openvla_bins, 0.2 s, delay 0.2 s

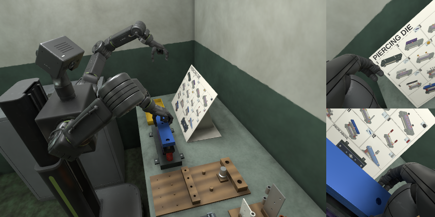R -3 72 897, 10 85 51, 98 -17 11, 48, tips 13 9 105, 20 69 105, 5 70 105, -9 36 47, -18 35 43. L -20 -291 1097, 9 84 54, -98 17 -11, 65, tips 13 0 104, 20 -78 105, 5 -78 105, -8 -34 56, -18 -33 50. Base. Camera 680, -9 -84 -54

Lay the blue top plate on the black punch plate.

129 133 131 128 128 128 106 127 115 133 128 135 129 129 135 130 128 128 128 128 128 128 128 128 128 128 128 128 206 128 128 128 128 128 128 128 128 128 128 128 128 128 128 128 128 128 128
